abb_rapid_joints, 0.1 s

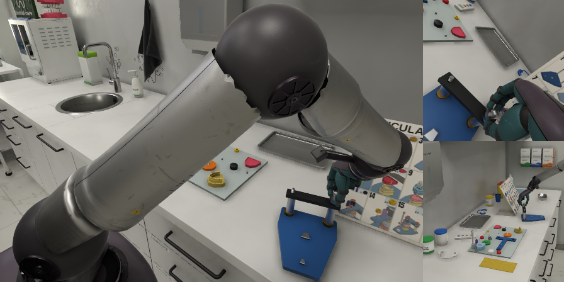R joints 54 48 29 80 17 41 -76, 588 -248 111, -1 0 -100, 89 46 -1, 19, tips 14 29 124, 23 64 125, 6 63 124, -10 40 60, -21 40 54. Torso joints 680. Base. Camera -3 -321 549, 68 56 -48, 63 -78 -1
MoveAbsJ [54.2,47.9,29.4,79.7,17.3,40.6,-76.1], vmax, fine, tool0;
g_MoveTo 19.0;
Set_thumb [14.2,29.3,123.8];
Set_index [23.3,63.8,124.6];
Set_middle [5.7,62.8,123.9];
Set_ring [-9.7,40.0,60.1];
Set_little [-20.7,40.1,54.4];
Set_torso [680.3];
Set_base [0.0,0.0,0.0];

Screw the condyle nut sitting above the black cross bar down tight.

MoveAbsJ [45.7,39.5,18.7,90.7,22.4,21.1,-52.9], vmax, fine, tool0;
g_MoveTo 4.2;
Set_thumb [17.2,41.3,120.8];
Set_index [22.3,58.7,123.0];
Set_middle [5.8,60.2,122.9];
Set_ring [-9.7,41.0,57.1];
Set_little [-20.7,40.1,52.4];
Set_base [0.0,0.2,0.0];
